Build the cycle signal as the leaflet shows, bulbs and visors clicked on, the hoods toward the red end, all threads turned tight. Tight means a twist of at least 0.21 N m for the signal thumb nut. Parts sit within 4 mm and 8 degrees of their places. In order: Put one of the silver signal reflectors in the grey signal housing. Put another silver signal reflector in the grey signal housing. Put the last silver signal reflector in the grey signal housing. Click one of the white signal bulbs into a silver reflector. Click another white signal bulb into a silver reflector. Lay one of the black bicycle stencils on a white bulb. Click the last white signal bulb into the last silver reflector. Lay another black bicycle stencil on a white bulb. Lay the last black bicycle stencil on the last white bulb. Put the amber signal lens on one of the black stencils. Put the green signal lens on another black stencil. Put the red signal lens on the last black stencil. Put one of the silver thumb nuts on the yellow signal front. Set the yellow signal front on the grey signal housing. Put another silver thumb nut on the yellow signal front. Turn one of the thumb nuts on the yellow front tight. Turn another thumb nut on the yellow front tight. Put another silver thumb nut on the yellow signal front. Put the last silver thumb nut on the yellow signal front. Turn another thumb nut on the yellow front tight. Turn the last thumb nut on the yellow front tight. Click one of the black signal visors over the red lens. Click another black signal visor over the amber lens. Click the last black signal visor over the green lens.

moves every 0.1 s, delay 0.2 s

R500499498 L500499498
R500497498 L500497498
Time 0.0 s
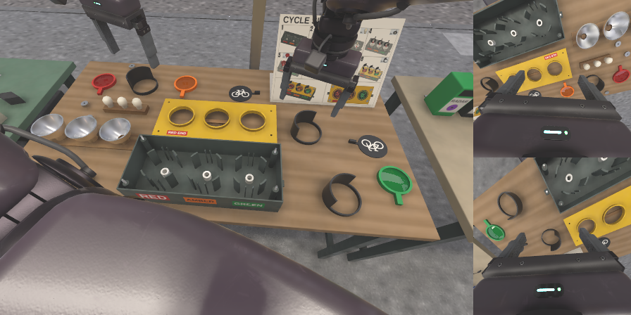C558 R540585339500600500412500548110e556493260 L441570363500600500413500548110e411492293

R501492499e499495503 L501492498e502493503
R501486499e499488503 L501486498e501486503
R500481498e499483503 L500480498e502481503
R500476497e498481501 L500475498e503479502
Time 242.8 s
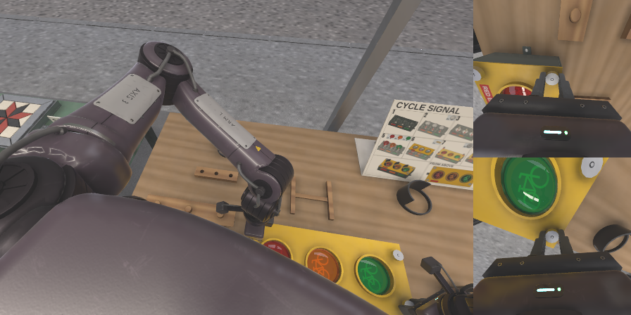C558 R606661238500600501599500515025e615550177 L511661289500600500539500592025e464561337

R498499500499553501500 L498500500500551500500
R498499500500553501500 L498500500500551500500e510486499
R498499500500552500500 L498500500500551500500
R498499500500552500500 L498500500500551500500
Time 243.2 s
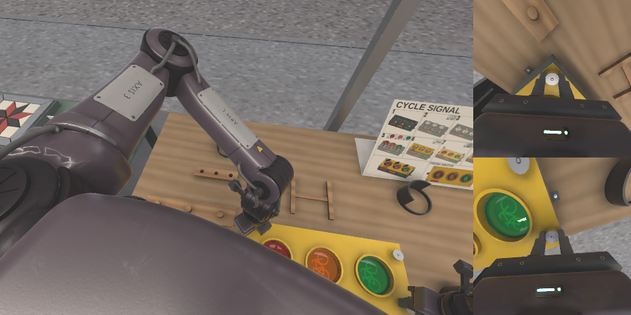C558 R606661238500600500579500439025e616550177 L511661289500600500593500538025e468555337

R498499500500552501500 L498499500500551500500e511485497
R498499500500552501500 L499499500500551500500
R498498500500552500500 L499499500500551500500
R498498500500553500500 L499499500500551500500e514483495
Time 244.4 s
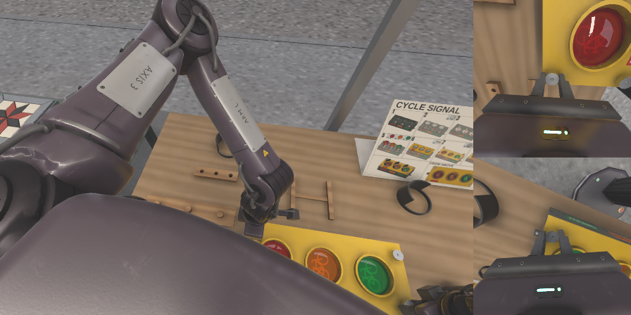C558 R605661238500600500400500493025e615550177 L510661290500600500461500408025e476543335

R498498501500544500500 L498499500500544500500e500502500
R498498501500539500500 L498499500500539500500
R498498500500533500500 L498499500500533500500e502498499
R498498499500527501490 L499499500500527500500e498505501
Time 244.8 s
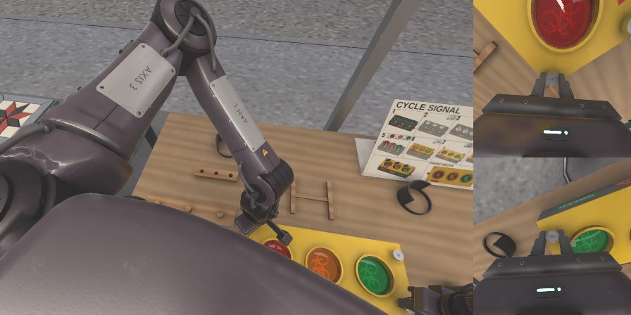C558 R605661238500600500417500555027e615550177 L510661289500600500413500450026e476542334

R498498500500521501490 L499499500500521500500
R498499500500512500490 L499499500500512500490
hold
hold
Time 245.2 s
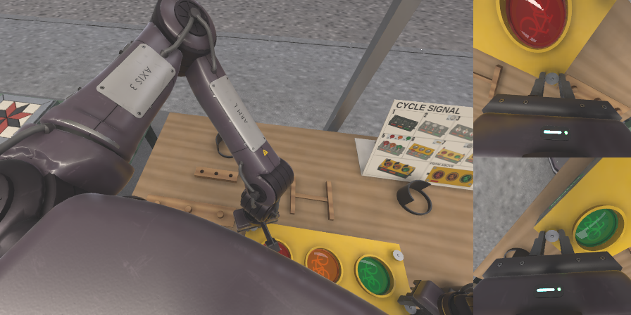C558 R606661238500600500437500577027e615550177 L510661290500600500403500478027e476543335

hold
hold
hold
R499499500500500500500
hold
hold
hold
R499499500500500500513 L499499499500501500513
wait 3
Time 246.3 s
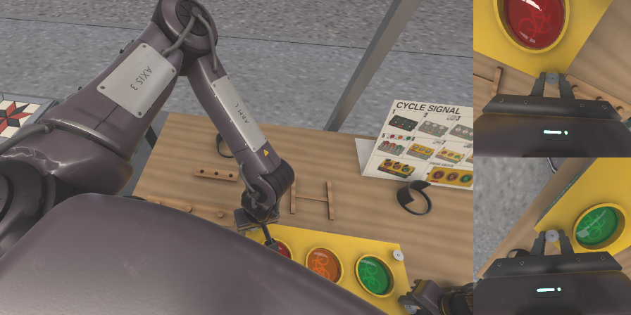C558 R606661238500600500437500578027e616551177 L511661290500600500402500478027e476543334

hold
L498500500
R498494498 L498495500
R497482499 L498482501
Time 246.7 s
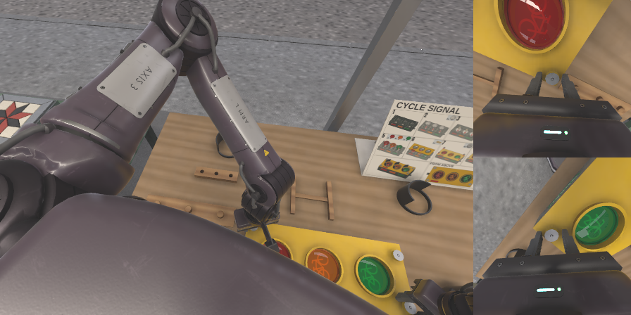C558 R606661239500600500437500578040e616551177 L511661289500600500402500479040e476543334

R500472504500495500494 L496472507500496500494
R504471514500482500500 L492472521500487500500
R509477523500470500500 L488479535500479500500
R513491531500463500500 L485493546500473499500e447503509
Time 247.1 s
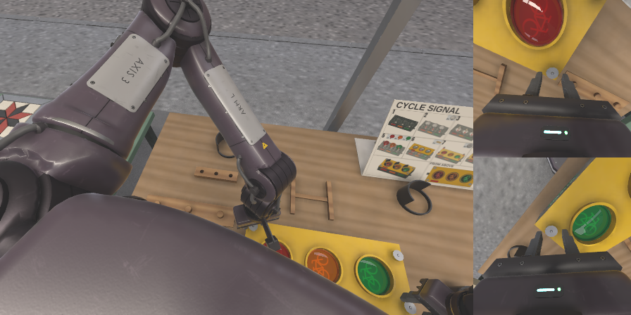C558 R606652240500600500432500573040e615548176 L510652292499600500403500474040e469535336

R515502534500459500500 L484504553500470500500e444523508
R515506535500457500500 L482507554500469500500e450520503
R514506534500457499500 L482507553500469500500e460515499
R514505533500457499500 L483507552501469500500e466517497
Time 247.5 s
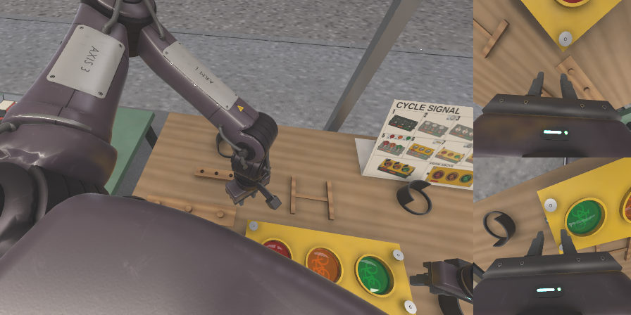C558 R613649254499600500403499523034e619558186 L504650313500600499423499436034e446540339

R514505533500457499500e504516535 L482507551501469500500e475513496
R514505533501457500500e504505536 L482506552500469500500
R515505534501457500500e504498538 L483506553500469500500
R515506534500457499500e502500539 L483507553501469500500
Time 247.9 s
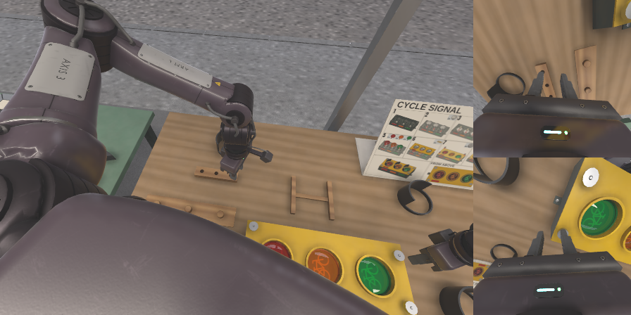C558 R620652269499600500409499458034e621565200 L497653337500600500462500408034e433545337

R516505534500457499500e499503538 L484506553501469500500
R515505533501457499500e497504538 L484506552500469500500
R515505533501457499500e495502538 L483506552500469500500
R515505534501457500500 L483506552501469500500
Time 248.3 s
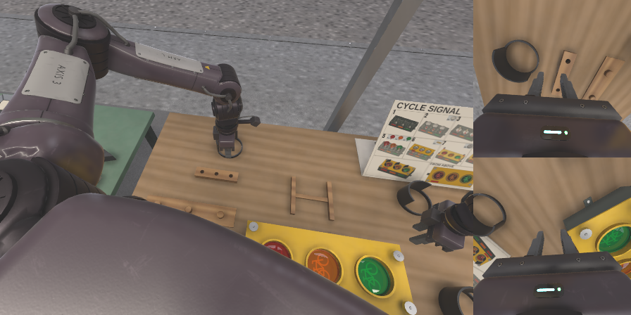C558 R628655284500600499454499411034e621565216 L490657361500600499510499400034e432548337

R514505534500457500500 L484506550501470500500
R514505533500457499500 L486505546501473500500
R514505532501458499500 L489504536501479500500
R513504529501462500500 L493501517501489500500
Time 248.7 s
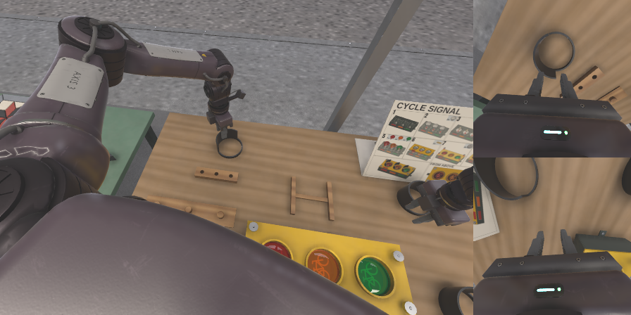C558 R635658299500600499518499402034e617565234 L484660384500600499554499416034e440554338

R510502522501470500500
R505500509501484499500
R501499500500496499500
hold
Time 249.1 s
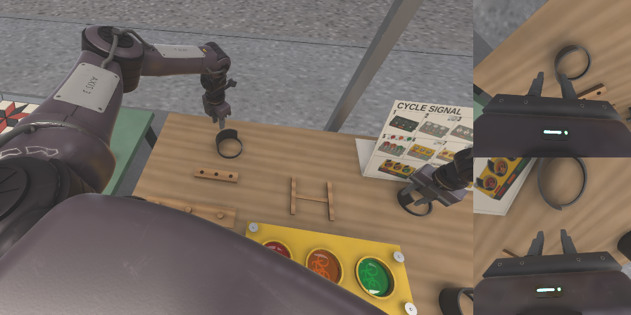C558 R640660311500600500564500423034e611565247 L482661391500600499566499425034e442555337

hold
hold
R498499498
R498499496
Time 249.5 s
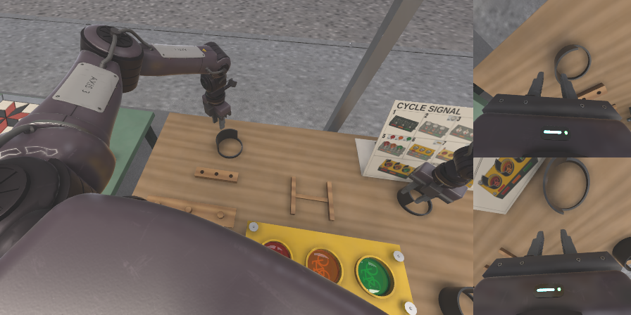C558 R641660311500600500565500424034e610565248 L482661391500600500565500424034e442555338

hold
hold
hold
hold
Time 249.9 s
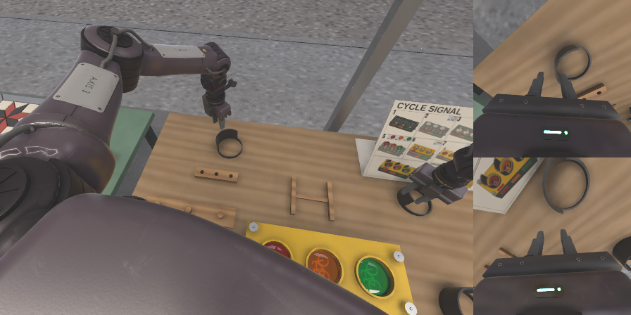C558 R641660310500600500565500424034e611565247 L482661391500600500565500424034e442555338

R501500480 L502514497
R504499461 L505528495
R508499449 L504532494
R509499446 L502529496
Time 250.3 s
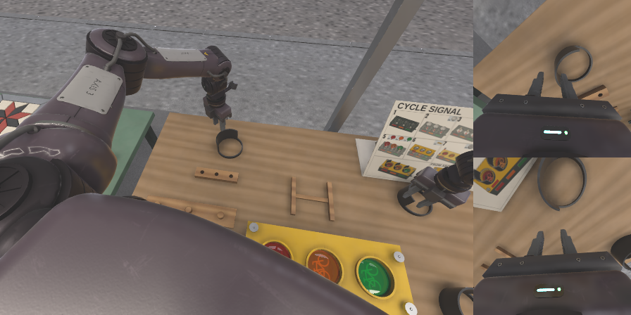C558 R642660302501600500565499424034e616564237 L483667390500600499565499424034e445559337

R508500446 L500524497
R507500447 L499516498500500500466
R507499447 L498507499
R508499447
